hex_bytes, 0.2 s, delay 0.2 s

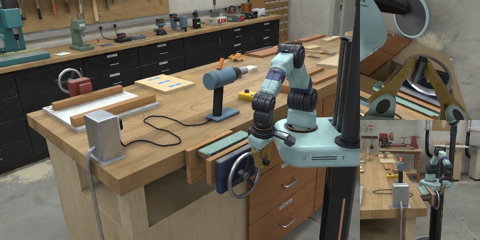R 224 546 969, 6 97 25, -74 21 -64, 15. Camera 1425, -3 37 93, 100 7 0

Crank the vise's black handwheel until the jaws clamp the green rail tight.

8377C298281280680DFFF
